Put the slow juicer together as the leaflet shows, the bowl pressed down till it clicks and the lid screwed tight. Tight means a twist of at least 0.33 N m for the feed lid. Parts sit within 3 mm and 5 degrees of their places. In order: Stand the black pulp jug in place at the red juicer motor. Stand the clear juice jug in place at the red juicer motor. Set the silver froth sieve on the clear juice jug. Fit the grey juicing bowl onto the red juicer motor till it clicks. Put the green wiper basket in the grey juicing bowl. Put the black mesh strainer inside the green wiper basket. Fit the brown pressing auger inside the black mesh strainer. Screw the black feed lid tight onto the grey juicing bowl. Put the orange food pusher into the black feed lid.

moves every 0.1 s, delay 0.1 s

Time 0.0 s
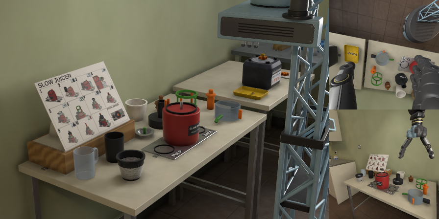C520 R611630848500600500456500410152t500408676i530590678m500590678r470590678e630474773

hold
R497499498500502500500t500503500i500497500m500497500r500497500
R493499495500505500500t500507500i500493500m500493500r500493500
R485498489500510500500t500510500i500490500m500490500r500490500
R476497484500517500500t500510499i500490499m500490499r500490499
R465496477500523500500t500509499i500490499m500490499r500490499
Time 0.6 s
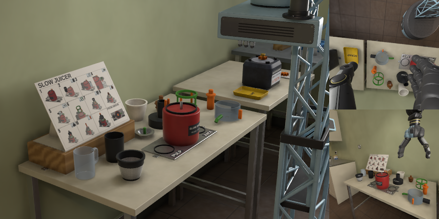C520 R605629844500600501443500418139t500418676i530579678m500579678r470579678e624471773

R457496471500529500500t500508500i500490500m500490500r500490500
R451495467499533500500t500507500i500490500m500490500r500490500
R448494466499535500500t500507500i500489500m500489500r500489500
R448495466500535499500t500507500i500489500m500489500r500489500
R450495466500534499500t500507499i500495500m500495500r500495500
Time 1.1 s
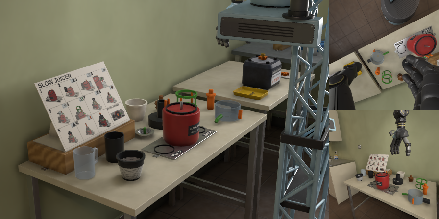C520 R579627827500600501406500466112t500428676i530563678m500563678r470563678e596459769

R450495467499534500500t500508499i500496500m500496500r500496500
R452495468499533501500t500508500
R453495468499532500500t500507501i500493500m500493500r500493500
R454495469499531500500t500499500i500499500m500499500r500499500
R454496470500531500500t500501500
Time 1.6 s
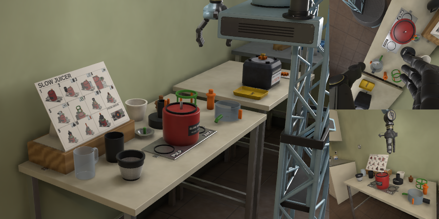C520 R553624809500600500404500528097t500437676i530557678m500557678r470557678e569451760

R456496470500530500500t500502499i500502500m500502500r500502500
R456496471499530500500
R457496472499529500500t500502500
R458496472500529500500
R458496472500528500500
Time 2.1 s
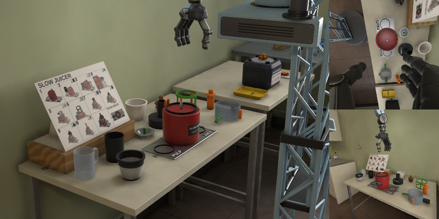C520 R529622794500600500434500575097t500439676i530559678m500559678r470559678e546448747

R458495472500528500500
R458496472500528500500
R459496472500528500500
R459496472500528500500
R458496472500529500500
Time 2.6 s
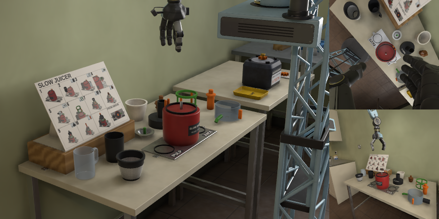C520 R506620779500600500482500598097t500439676i530559678m500559678r470559678e526447729

R458496473500529500500
R458496473500528500500
R459496473500528500500
R459496472500528500500
R458496472500529500500
